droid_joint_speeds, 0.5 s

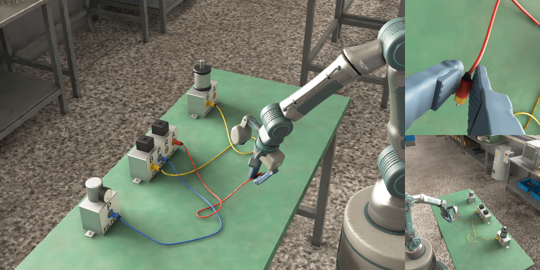R joints -33 5 128 -22 37 155, 416 187 81, 29 -8 -95, 92 -25 30, 12. Torso joints 21. Base. Camera -237 1387 1180, 47 -67 -57, -82 -57 -1

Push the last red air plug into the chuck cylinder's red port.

[0.01, 0.00, 0.00, 0.01, 0.00, -0.01, 1.00, 0.000, 0.018, -0.022, 0.000]
